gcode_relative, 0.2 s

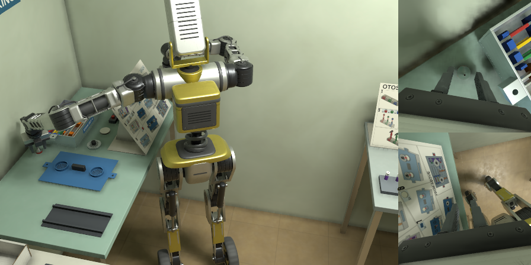R 301 40 1021, 0 0 -100, -40 -92 0, 26. L 238 688 845, 32 11 -94, 32 -95 0, 45. Base. Camera -1438 293 2105, 78 -17 -61, -23 -97 -1

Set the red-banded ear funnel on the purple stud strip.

T2 G91 G1 X2.3 Y1.3 Z-7.9
